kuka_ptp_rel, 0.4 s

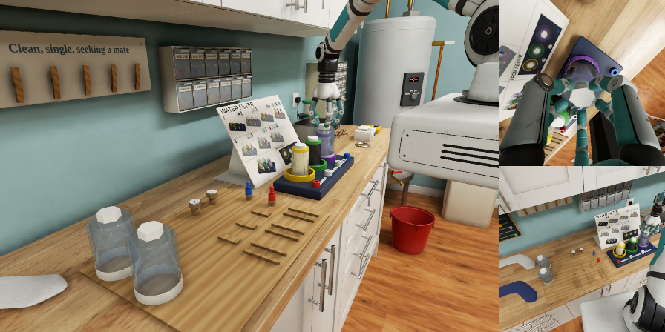R joints 35 54 69 0 57 154, 610 -385 181, 0 0 -100, -99 16 0, 49, tips 0 -33 146, 30 -10 146, 18 26 146, -19 26 146, -31 -10 146. Torso joints 890. Base. Camera 20 645 416, 66 -68 -33, -72 -69 -3

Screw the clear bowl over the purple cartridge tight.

PTP_REL {A1 -0.11, A2 0.06, A3 0.03, A4 -0.20, A5 0.01, A6 -43.85}
GRIP(53.5)
SET_ring({ring_x 0.6, ring_y -1.0, ring_z 0.0})
SET_little({little_x 1.2, little_y -0.5, little_z 0.5})
